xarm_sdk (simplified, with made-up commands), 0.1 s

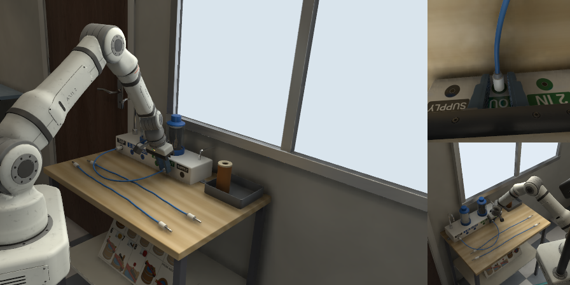R 560 416 39, 31 14 -94, -42 91 0, 25. Camera 134 -813 616, 43 84 -33, 90 -43 8
arm.set_servo_cartesian([560.4, 415.8, 38.7, -179.8, 19.9, -155.4])
arm.set_gripper_position(194)

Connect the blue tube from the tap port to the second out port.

arm.set_servo_cartesian([560.2, 415.8, 38.8, -179.9, 20.0, -155.4])
arm.set_gripper_position(250)
